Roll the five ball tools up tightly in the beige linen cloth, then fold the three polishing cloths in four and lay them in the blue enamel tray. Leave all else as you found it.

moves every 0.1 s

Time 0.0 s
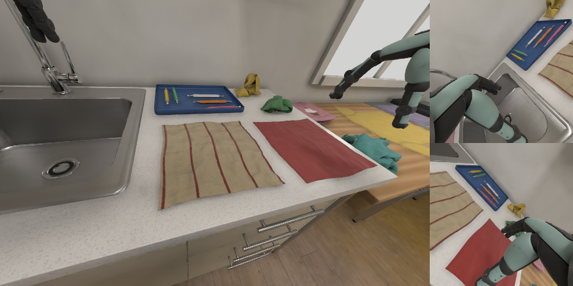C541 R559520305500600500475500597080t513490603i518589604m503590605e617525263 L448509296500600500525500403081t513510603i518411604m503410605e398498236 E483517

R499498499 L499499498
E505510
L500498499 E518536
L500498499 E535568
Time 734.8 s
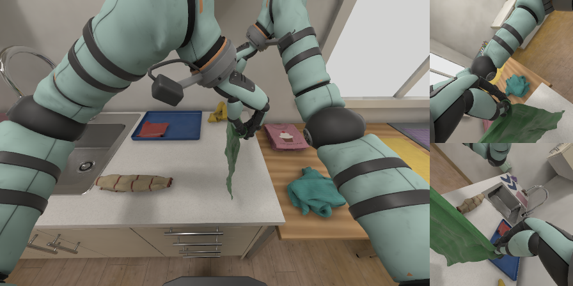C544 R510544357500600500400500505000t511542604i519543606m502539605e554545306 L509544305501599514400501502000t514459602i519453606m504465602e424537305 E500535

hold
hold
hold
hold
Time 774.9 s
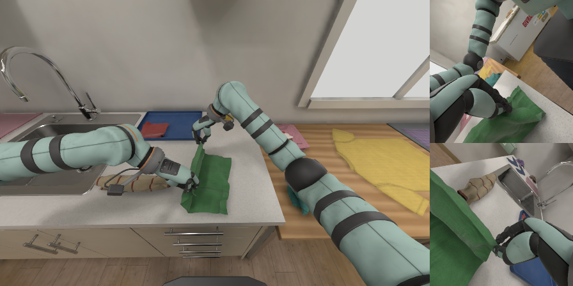C544 R485591350504600500401504514000t515541601i520549605m504539602e553577301 L478591302518598505402517514000t510458602i517467602m504455606e380553281 E500535

R490491500500500499500 L490491500500500499500
R495494500 L495494500
L499497499
R502498499
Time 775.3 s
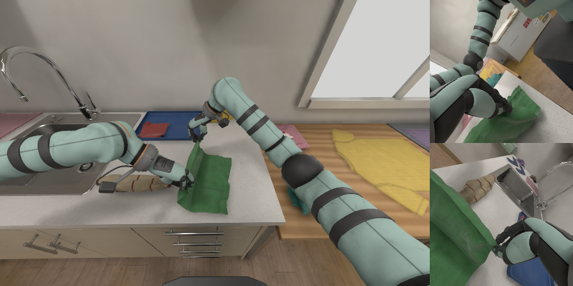C544 R483589350505600500401505514000t515541601i520549605m504539602e551575302 L475589302518598506403517514000t510458602i517467602m504455606e378551279 E500535

hold
hold
hold
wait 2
R502499499
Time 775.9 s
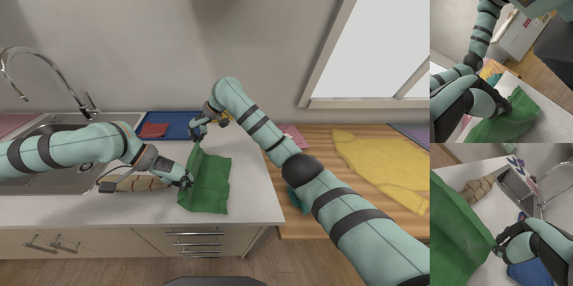C544 R483589350505600500401505514000t515541601i520549605m504539602e551575302 L475589302518598505403517514000t510458602i517467602m504455606e378551279 E500535

hold
hold
hold
R504503498 L504503498
R506507498500500499500 L506508498
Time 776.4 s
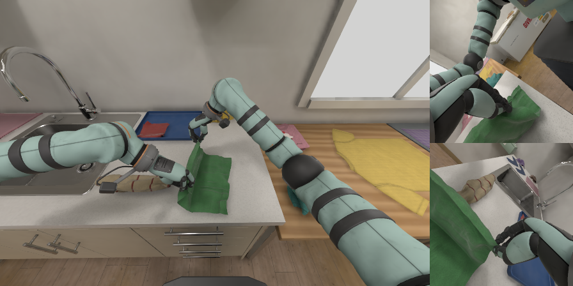C544 R484590350505600500401505514000t515541601i520549605m504539602e551576302 L476590302518598506403517514000t510458602i517467602m504455606e378552279 E500535

R507508498 L507509498
R508509498500500499500 L508508498
R511510497e504510496 L511508497
R513509497e506511495 L513509497
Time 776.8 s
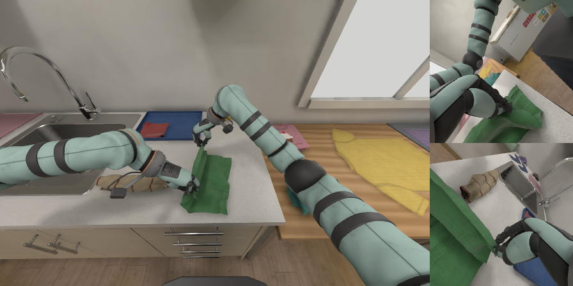C544 R487594350507600500401507514000t515541601i520549605m504539602e553579301 L478594301518598505403517514000t510458602i517467602m504455606e380555282 E500535

R514509497 L515509497500500501500
R515510497 L515509497
R515509497 L515509497
R514509497 L514509497500500501500
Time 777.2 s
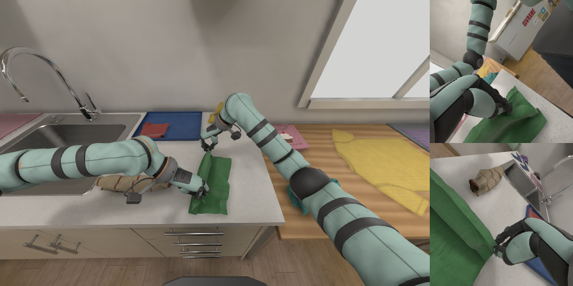C544 R493600349507600500401507514000t515541601i520549605m504539602e558584299 L485600301517598505402516514000t510458602i517467602m504455606e385559287 E500535

R514508497 L514509497500500502500
R515508497500500501500 L515508496501500502500
R515508497500500502500 L515508496501500502500
R515507497 L515508497500500502500
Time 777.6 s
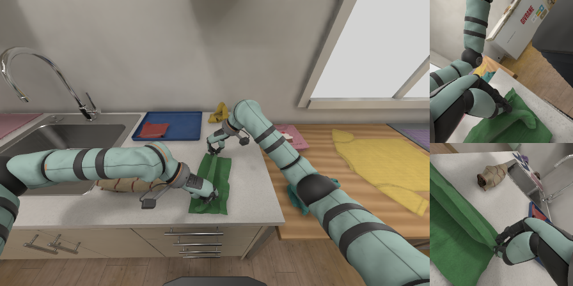C544 R499604348506600500401505514000t515541601i520549605m504539602e564589296 L491604300515599505402514514000t510458602i517467602m504455606e391561292 E500535

R515508497500500501500 L515508497500500502500
R514508497500499502500 L514507497500500502500
R512505498500500502500 L512505497500500503500
R510503498500500502500 L510503498501500503500
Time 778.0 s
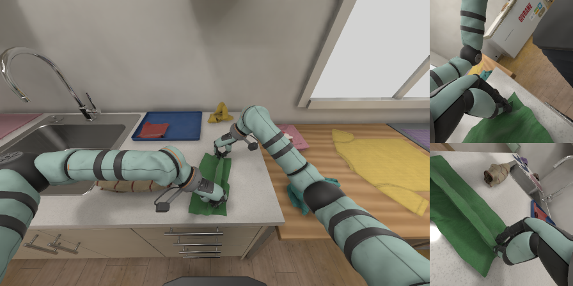C544 R505608347503600500401503514000t515541601i520549605m504539602e568592293 L497608299511599505402510514000t510458602i517467602m504455606e398563296 E500535

R509501498500500503500 L509502498501500503500
R509501498500500503500 L508501497500500503500
R508502498500500503500 L508501497500500503500
R508502498500500503500 L508501498500500503500
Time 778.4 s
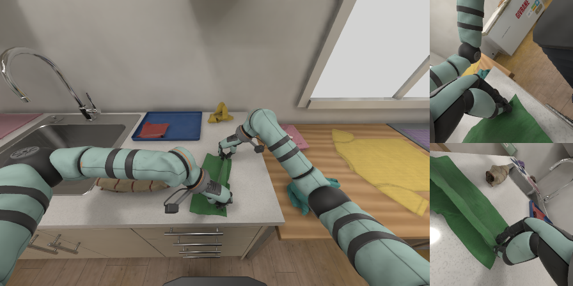C544 R509610346498600500401498514000t515541601i520549605m504539602e571595291 L501610298506600505401505514000t510458602i517467602m504455606e403563299 E500535

L505500499
L502499498
hold
hold
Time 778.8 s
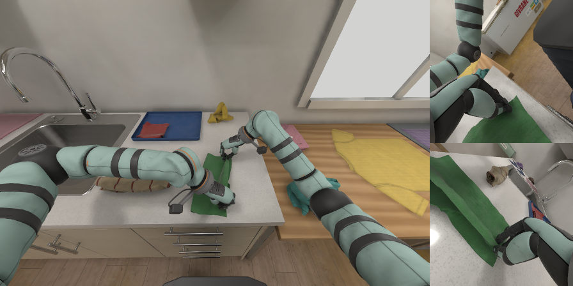C544 R510610346496600500401496514000t515541601i520549605m504539602e572595290 L502610298504600505401503514000t510458602i517467602m504455606e405563300 E500535

hold
hold
hold
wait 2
R499500499500500498500 L500500499501500499500
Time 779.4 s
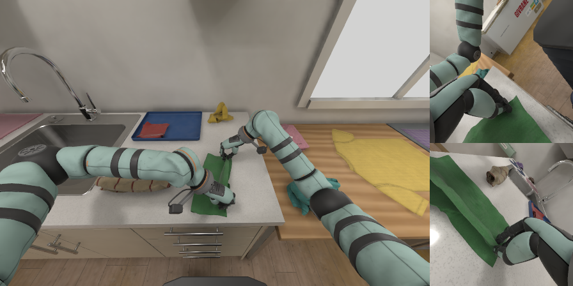C544 R510610346497600500401497514000t515541601i520549605m504539602e572595290 L502610298504600505401504514000t510458602i517467602m504455606e405563300 E500535

R499501499500500495500 L499502498500500497500
R499502500500500494500 L499502498500500496500
R499502500500500495500e494498503 L500502498500500497500
R501500499500500497500t501513493i497483493m500499500e496501501 L501501498500500498500t505484491i499506496m500510494
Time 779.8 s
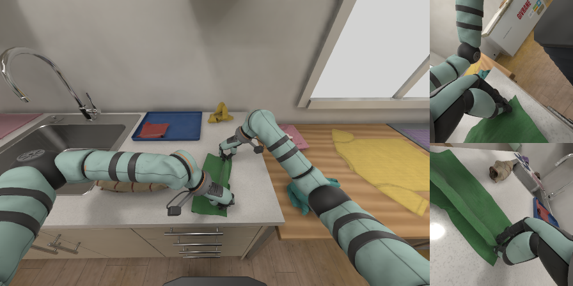C544 R510611347504600500401504514000t515541601i520549605m504540602e571594292 L502611298509599506401508514000t510457602i517467602m504455606e403566299 E500535

R503499499t499499500i497493497m500506502 L503500498t504497499i500497501m500505497
R504499499t498488503i498501500m500511503 L504500498t503512502i502485503m500496499
R504499499t498488504i497501500 L504500498t503510503i501488503m501500499
R503499499t498483504i498505500m500514503 L504500498t504518503i501487502m501494499
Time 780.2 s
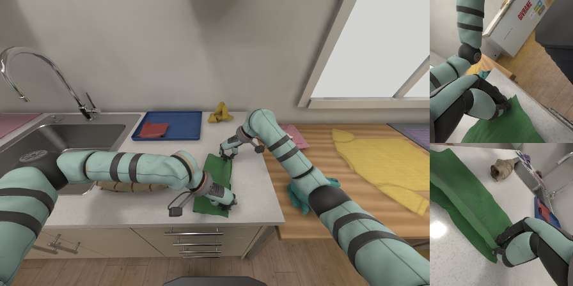C544 R511611346505600500401505514000t514536602i519550605m504544603e571594291 L503611298510599505401509514000t510458601i517462602m503453606e404566299 E500535

R503499498t498488502i498503500 L503499498i501490503m501498499
R503498498t500492500i498506499m500512501 L503498498t505525503i501485503m500492499
R503498498t500499500i499503500m500508502 L503498499t503511502i500493502m500497500
R503499499t501497500i500506500m500511501 L503499499t500506500i499489501m500494500
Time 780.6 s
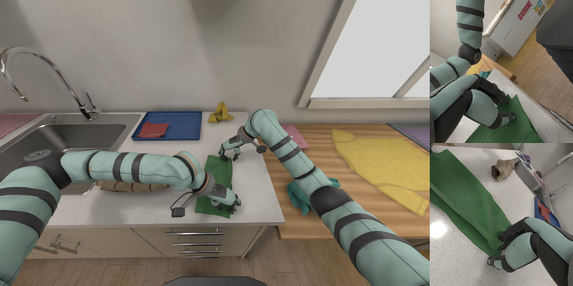C544 R512611346505600500401505514023t512522605i517558605m504557605e572594291 L505611297510599505401509514018t514479605i518450605m504446605e405566299 E500535

R503499499t500498500 L504499498i499490501m500496500
R503499499t500495500i500506499m500510500 L504499498t499508500i499484500m500490500
R503499499t500497500i500503499m500507500 L503499499t499505500i500489500m500495500
R503499499t500495500i500504499m500508500 L503498499t499509500i500486500m500492500
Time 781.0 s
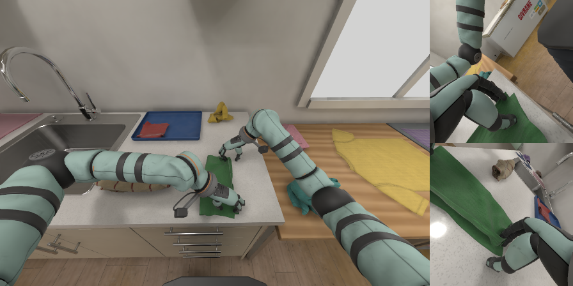C544 R514611346505600500401505514033t512519605i517565605m503565605e573594291 L506611297510599505401509514032t513482604i517439605m504437605e407566300 E500535

R502498498 L503498499t499510499i500487499m500493499
L502499499t499507499
R500499499i500499500m500502500 Lt500501500
Ri500498501m500500501 Lt501493500i500502501m500502500
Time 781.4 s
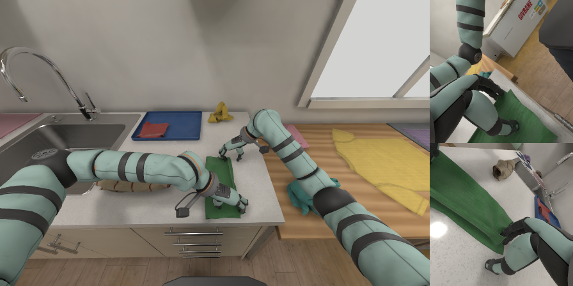C544 R514611346505600500401505514040t512516605i518568604m503569605e574594290 L507611297510599505401509514049t512490604i517428604m503429605e407567300 E500535

Ri500497501m500499501 Lt501483499i500511501m500506500
Ri500496501m500498501 Lt502475495i500518499m500510499
Ri500496500m500498500 Lt502477494i500517498m500509499
Rm500498500 Lt499512502i501497501m500500501
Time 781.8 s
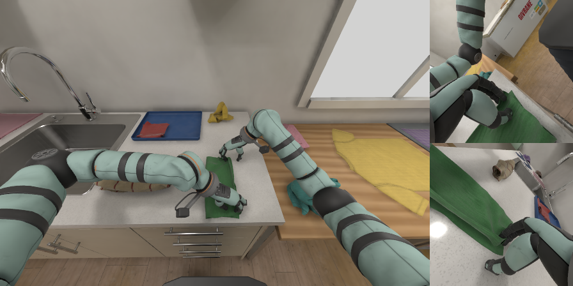C544 R514611346505600500401505514038t512515605i518565606m503567606e574594291 L507611297510599505401509514019t514470602i517441604m503436604e408567300 E500535

Rm500498500
Ri500498500m500498500 Li500491501
hold
Rm500498500 Li500498500
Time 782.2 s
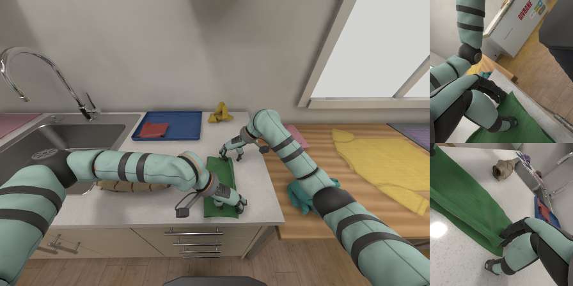C544 R514611346505600500401505514036t512515605i518563605m503564605e574594290 L507611297510599505401509514038t512486605i518436605m503434606e407567300 E500535

Lt501503500
hold
L501499498500500499500
Rm501500500 L501500498500500497500
Ri499501499 L501500498500500496500i500498500
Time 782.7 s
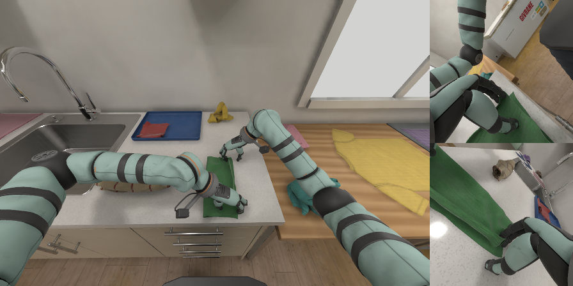C544 R514611346505600500401505514035t512515605i518562605m504563605e574594291 L507611297513599505402512514041t513488604i518435605m503434606e407568300 E500535

L502500498500500497500t500503500i500496500m501498499
L502500499500500497500i500495500m501497499
Ri500502500 L502500499t501504500i500494500m501497499
L502500499500500498500t501504500i500493500m500497500
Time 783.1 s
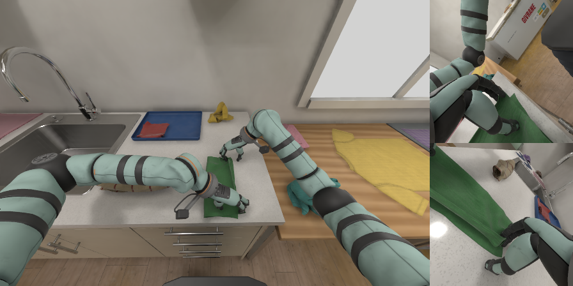C544 R514611346505600500401505514035t512515605i518563604m504563605e574594291 L508611297515599505402514514045t512490604i518433605m504431605e406569299 E500535

Ri500502501 L503500499500500497500t501505500i500492500m500497500
L503500498t501506500i500491500m500496500
L502500498500500498500t501506500i499493499m500496500
L502500499500500497500t501507500i499493499m500495500
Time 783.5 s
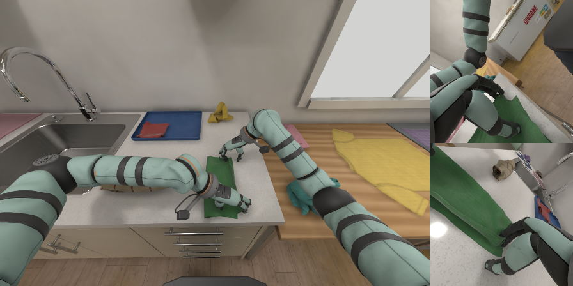C544 R514611346505600500401505514036t512515605i518564605m504563605e574594291 L509610297518598505402517514056t512494604i518425605m503426605e406570299 E500535

Rm499500500 L502499499500500497500t501508500i499494499m501495500
L502500499500500498500t501508499i500499500m500498500
L502500499500500498500t501508499m500498500
L502500499500500497500t501507499
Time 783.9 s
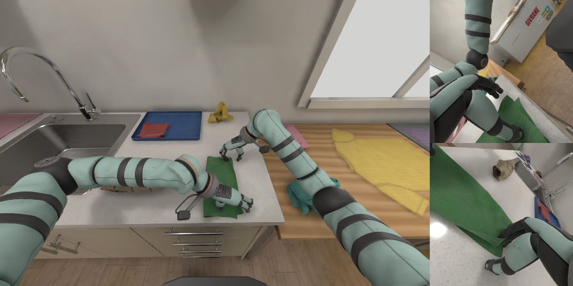C544 R514611346505600500401505514036t512515605i518564605m503563605e573594291 L510610297521598505403521514067t513501604i517421605m504422605e406571299 E500535

hold
Rm501501500 L500500499
Lt501502500
Ri499500500
Lt501500501i500500501
Ri500499500
Lt501499500
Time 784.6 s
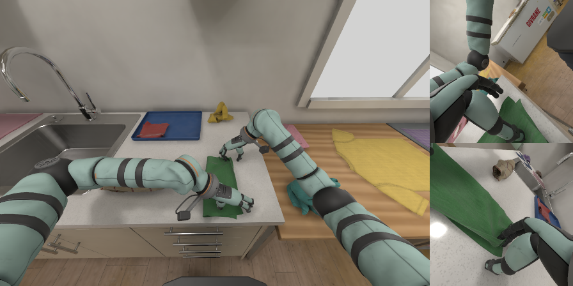C544 R514611346505600500401505514036t512515605i517564605m504564605e573594291 L511610296522597505403522514069t513503605i517421606m504421605e406572299 E500535

R500498499 L500501499t501499500
R501496500 Lt501498500
R502494502
R502494503
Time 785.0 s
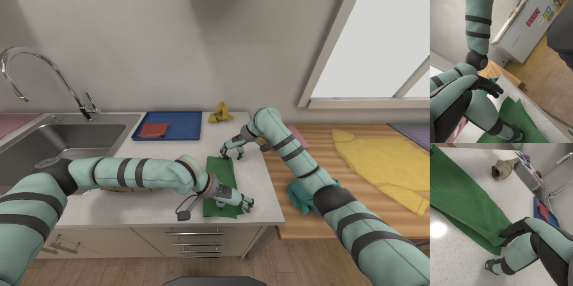C544 R515610347505600500401505514036t512515605i518564605m504564605e574593291 L511610296522597505403521514069t513503604i517421606m504421605e406572298 E500535

R502495504 Lt501497500
R502496505
R502497505 Lt502496501
R502496505
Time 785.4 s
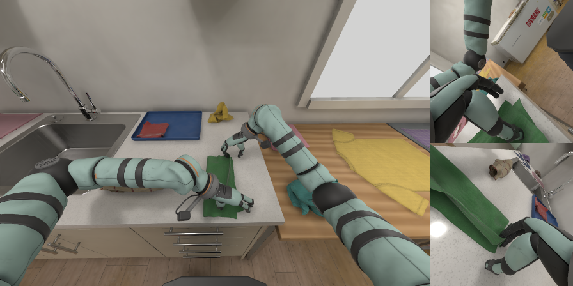C544 R515609349505600500401505514036t512515605i518564605m504564605e573592292 L511610296522597506403521514067t513501604i517421606m504421605e406572298 E500535

R502496506m499500501
R502497506
R502497505 Lt502498500
R502495505m500501500 Lt502498500
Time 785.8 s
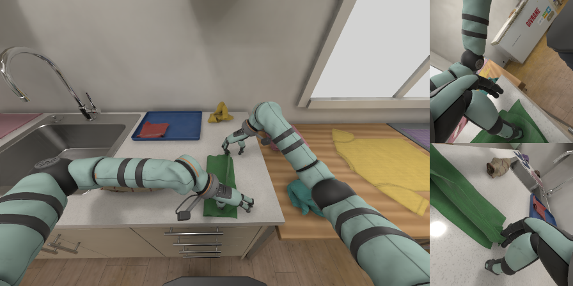C544 R516608352505600500401505514036t512515605i518565606m503563606e572590294 L511610296522597506403521514065t512499605i517421606m504421605e406572298 E500535

R502494506m501501500
R503495506
R503495505
R502494505
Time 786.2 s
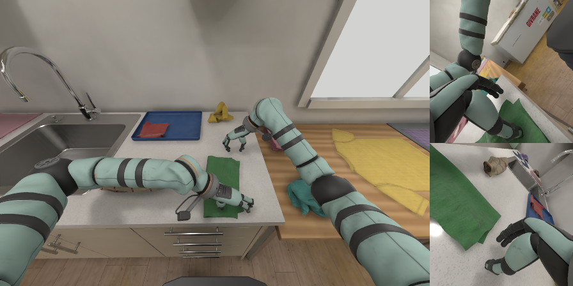C544 R517606355505600500401505514036t512515605i518563605m504564606e572587295 L511610296522597506403521514065t512499605i517421606m504421605e406572298 E500535

R502494505 Lt503499500
Lt503500500
hold
hold
R501499494500499501500 L501497499t501500500i500501499m500501500
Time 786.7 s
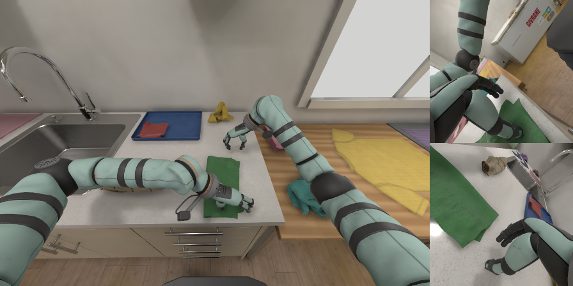C544 R518605356505600500401505514036t512515605i518563605m504564606e571586296 L511610296522597506403522514065t513499604i517421606m504421605e406572298 E500535

R503499490500498502500t500501500i500499500m500499500 L502494499t500499500m500502500
R504498488500498502500 L502492499t499496500i501500500
R504498488500498502500t500502500 L502492499t499491500i500503501m500504500
R503499488500498502500t500501500 L503495500500499501500t500499500i500502500m500501500
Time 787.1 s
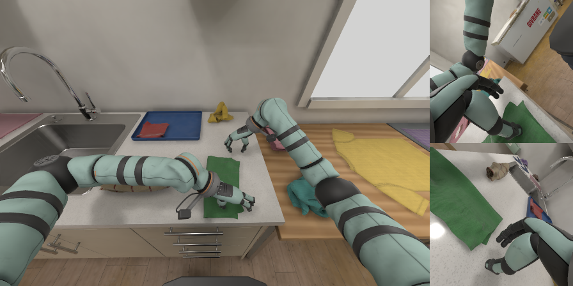C544 R519605352503600500401502511034t512516605i518563605m504563606e575588293 L511608296523597505403522514062t513497604i518422605m504423605e407570299 E500535

R503500489500498502500 L504498501500498503500t500496500i500506500m500502500
R503500491 L504499502500498504500t500499500i500500499m500502501
R502500492 L504499502500498504500t500496500i500505500m500505500
R501500492 L504500501500498504500i500505500m500505500
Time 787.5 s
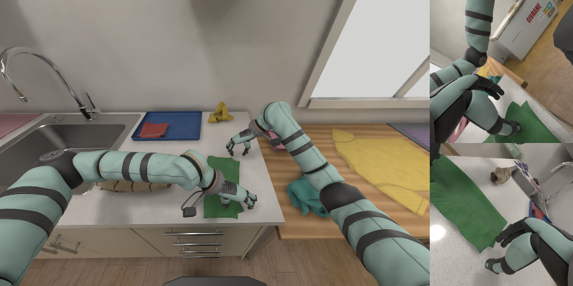C544 R520606348500600501400500509033t512516605i517562605m504563606e577591291 L513607298518598506402517512054t513493604i518426605m504426605e410568301 E500535

R501501492 L503500501500498504500t500496500i500506500m500505500
R501501493e499506496 L503499501500498504500i500505500m500505500
R501501493 L504499501500498504500t500497500i500502500m500501500
R501501493 L504500501500498504500t500499500i500502500m500502500
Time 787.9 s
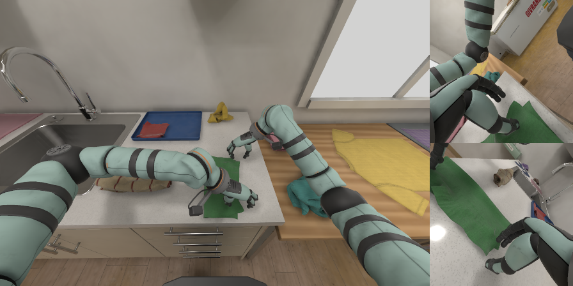C544 R521607345500600501400500509033t512516605i517562605m504563606e578593289 L515608299511599506401510508043t513489605i518433605m504432605e414566303 E500535

R501501493 L504500501500498504500t500496500i500505500m500505500
R501501493 L504499502500499504500t500496500
R501501493 L503499501500499504500t500496500i500504500m500505500
R500502495 L502501500t500499500i500501500m500501500
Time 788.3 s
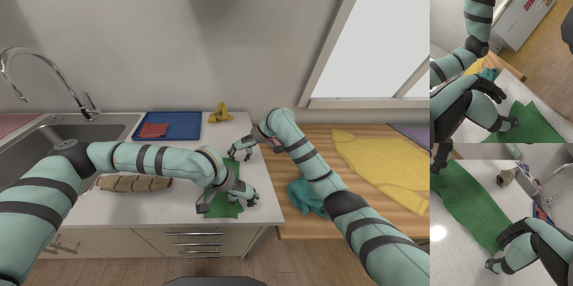C544 R521608342500600501400500509033t512516605i517562605m504563606e580595288 L516608300505600506400504506035t513485605i517438605m504437605e418563305 E500535

R500504497 L500504499t500494499i500504499m500502499
R500505499 L499504499t499500500i501500500m499500500
R499504499 L499504499t500496500i500502500m500502500
R499503499 L500503499t500500501i500499501m500500501
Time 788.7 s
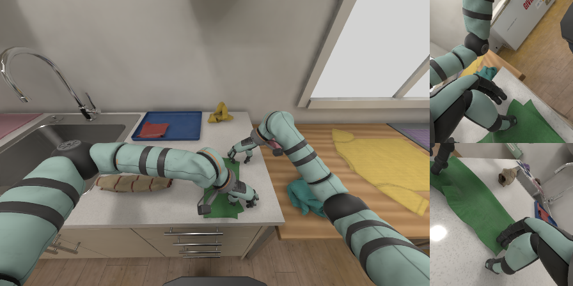C544 R521610342500600500400500509033t512516605i517562605m504563606e580596287 L516611300504600506400504506031t513482604i518439605m503438605e419564304 E500535

R500502499 L500502499
R500502499 L500502499t500501500i500499500
R499501499t500502500i500498500m500497500 L499502499t500498500i500501500m500501500
R499501499t500505499i500497499m500498499 Li500502500m500502500
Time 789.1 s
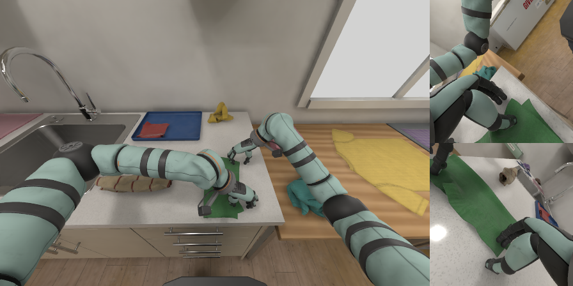C544 R521612342500600501400500509032t513517605i517562605m504562605e580597287 L516612300504600506400504506030t512482605i518439605m504439606e419565305 E500535

R498501499t500503500i500498500m500498500 L498501499t500497500i500503500m500503500
R498500499t500502500m500499500 L498501499t501496499m500502499
R498500500t501505499i500497500m500498500 L498501500t501492498i500505499m500503499
R498500500t500503500i500497500m500497500 L497501500t501500500i500501500m500501500
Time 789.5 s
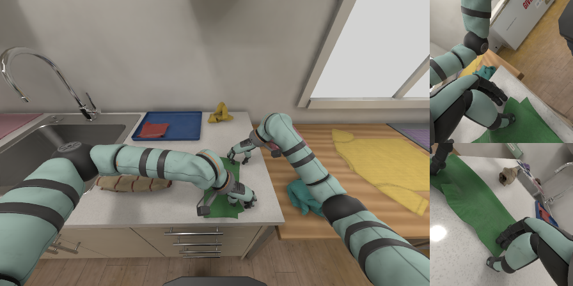C544 R520612342500600500400500509025t513521604i517558605m504559605e579597287 L516612300504600506400504506022t512477604i518443605m504442605e418565304 E500535

R497500499t500503499i500499500m500500501 L497500499t501497500i500502500m500501500
R497500499500500500500t500506499i500497500m500499500 Lt500502501m500501500
R498500499t500503500i500497500m500497500 L498500499t500499501i500505500m500505500
R498500499i500497501m500496501 L497500499t500498501
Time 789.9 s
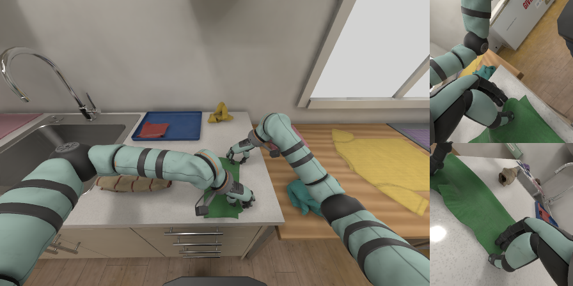C544 R519612342500600500400500509017t513526604i517555605m504556605e578597287 L515612300504600506400504506018t513475604i518445605m504443605e417565304 E500535

R498500499t500501501i500497501 L497500499t500498501i500505500m500504500
R498500500t500502500i500496500m500496500 L497500499i500502500
R498500500i500499500m500499500 Lt501498499i500503499
R498500499t500506498i500496498m500498499 L498500499t501494498i500506498m500503499
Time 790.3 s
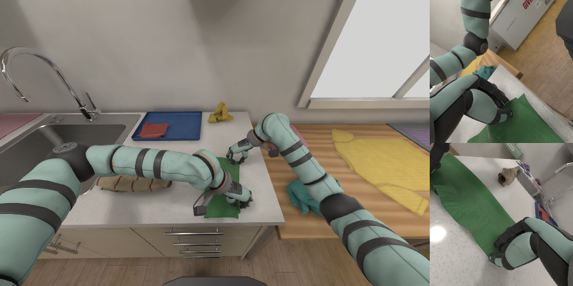C544 R518612343500600500400500509011t513528604i517550605m504551605e578597287 L514612300504600506400504506008t512470604i518450605m504448605e416565304 E500535

R498500499t500503500i500496500m500496500 L497500499t501492497i500507498m500504499
R498500499 L497499499
R498499499t500501501m500497501
Rt500502501i500497501m500496501
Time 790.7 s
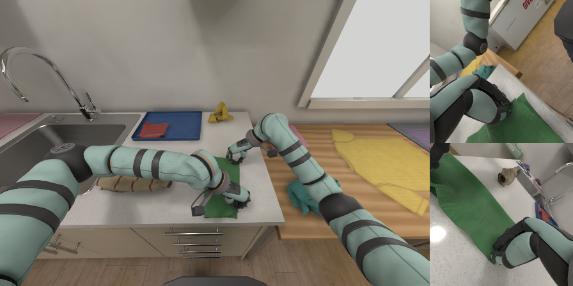C544 R517612342500600500400500509003t513531604i517546605m504547605e577597287 L513612300504600506400504506000t513465602i518454604m504451604e415565304 E500535

Rt500503500i501497500m500496500 Lm500501500
Rt500505500i501496500m500495500 Lt501496499i499504499
Rt500505500i500495499m500495500
Rt500505500m500496500 L499499499t501495499
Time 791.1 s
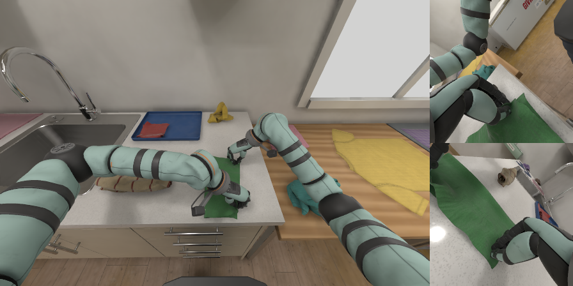C544 R517612342500600500400500509000t513534605i518542605m504542605e577597287 L513612300504600506400504506000t513466602i517454604m504452604e415565303 E500535

Rt500506500i500496499m500496500 Lm500501500
Rt500507499i500498499m500499500 Li500505498
Rt501509497i499495498m500498499 Lt501495498m500502499
Rt501515495i498491496m500495498
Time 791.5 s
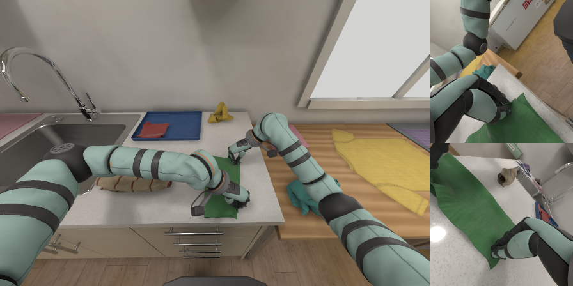C544 R517612342500600500400500509000t512535606i518541605m504539605e577597288 L513612300504600506400504506000t513465603i517454604m504452604e415565304 E500535

Rt502516495i498490496
Rt502516495 Lt501494498
Ri500491496
hold
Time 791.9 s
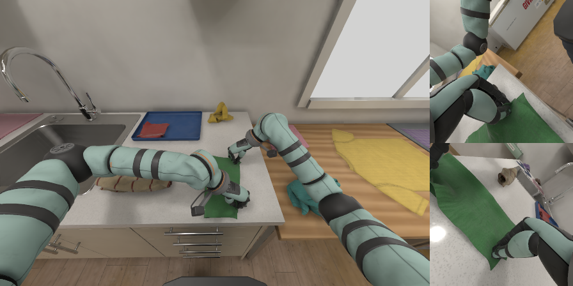C544 R517612342500600500400500509000t511535606i515541605m503537605e577597288 L513612300504600506400504506000t513465603i518454604m504453604e415565303 E500535

hold
R499497499t504524491i499485493m501494497
R498494499t504528488i499482491m501493496
R498494498500500501500t503519492i499487494m501496497
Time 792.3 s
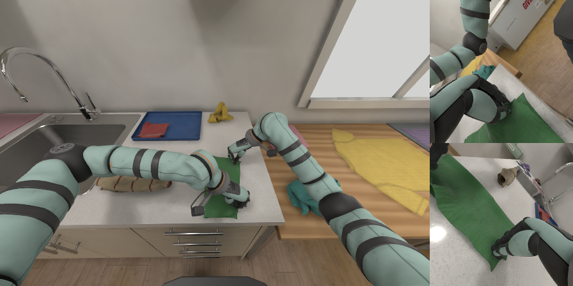C544 R517611342500600500400500509000t511538605i518541605m503537605e577596288 L513612300504600506400504506000t513465603i518454604m504453604e415565303 E500535

Rt502508497i499494498m500500499
R499498498500500501500t501494500i500505500m500509500
R499499498500500502500t501498500i500502500m500503500
Rt501494500i500505500m500507501
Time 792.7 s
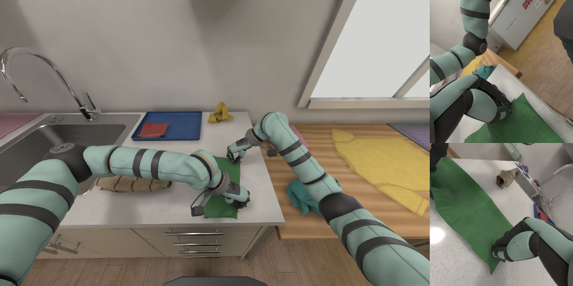C544 R516611342498600500400498509000t512535605i518542606m503543605e577597287 L513612300504600506400504506000t513465603i518454604m504453604e415565303 E500535

R498498499500500501500t501500499i500504501m500502500
R498498498500500501500t501495499i500507500m500507500
R498498498500500502500t501500500i500503500m500501500
Rt501494500i500506499m500505500
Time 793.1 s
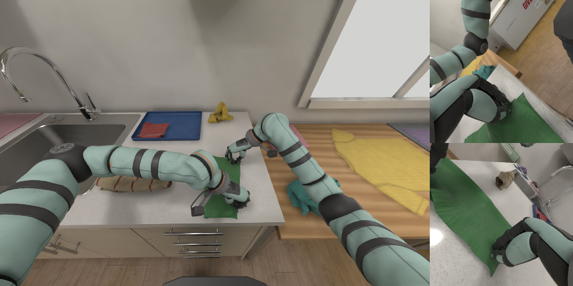C544 R516610342496600500400496509002t512532604i518546606m503547605e577597287 L513612300504600506400504506000t513465603i518454604m504453604e415565303 E500535

R499499498501500501500t500490500i500511500m500509500
R499501498t500488500i500512500m500512500
R500502499
R500502499
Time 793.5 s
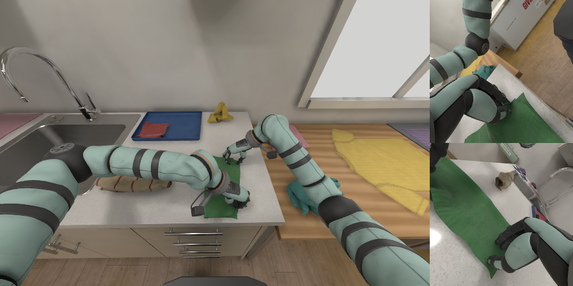C544 R515611341495600501401495509024t512521605i518557606m503558605e577598286 L513612300504600506400504506000t513465603i518454604m504453604e415565303 E500535

R500502499
R500502499
R500503499t500502500i500498500m500498500
R499503499t501505499i500497499
